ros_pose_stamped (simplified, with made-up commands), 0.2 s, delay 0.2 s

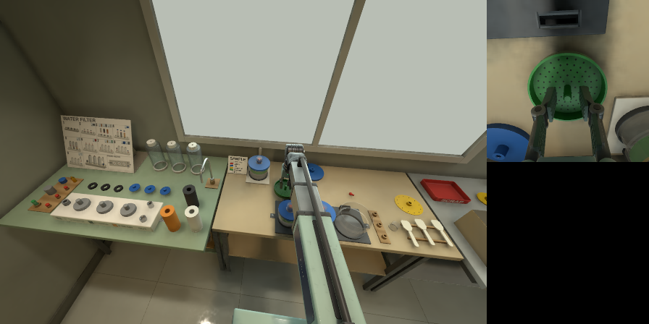R 714 44 36, 0 0 -100, 0 100 0, 34. Base. Camera 38 181 801, 73 9 -67, 13 -99 0
pose: {position: {x: 0.7140, y: 0.0437, z: 0.0361}, orientation: {x: -0.001, y: 1.000, z: 0.001, w: 0.000}}
gripper: {position: 0.0340}
base: {forward: 0.0000, left: 0.0000, turn_left: 0.000}

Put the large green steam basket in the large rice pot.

pose: {position: {x: 0.7144, y: 0.0439, z: 0.0357}, orientation: {x: -0.001, y: 1.000, z: 0.001, w: 0.001}}
gripper: {position: 0.0060}
base: {forward: 0.0000, left: -0.0002, turn_left: 0.000}
